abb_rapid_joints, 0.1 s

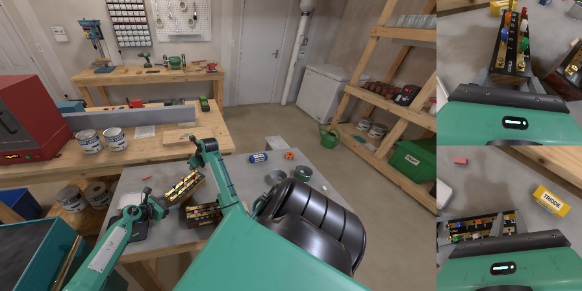R joints 14 14 30 103 19 -94 157, 570 -525 106, 50 -2 -86, -4 -100 0, 25. L joints 49 -15 -75 42 -78 36 -71, 561 -346 27, -4 -86 -50, -100 5 -1, 75. Torso joints 781. Camera 106 -75 726, 45 -66 -61, -82 -57 0
T_ROB_R: MoveAbsJ [14.1,13.7,30.2,102.9,18.6,-94.2,156.8], vmax, fine, tool0;
T_ROB_R: g_MoveTo 25.4;
T_ROB_L: MoveAbsJ [48.9,-14.9,-75.3,42.4,-78.3,36.3,-71.0], vmax, fine, tool0;
T_ROB_L: g_MoveTo 74.9;
Set_torso [780.9];

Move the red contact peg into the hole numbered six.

T_ROB_R: MoveAbsJ [12.2,12.6,29.2,108.0,18.1,-96.9,158.9], vmax, fine, tool0;
T_ROB_L: MoveAbsJ [48.9,-14.8,-75.5,42.7,-78.6,35.9,-70.9], vmax, fine, tool0;
T_ROB_L: g_MoveTo 54.8;
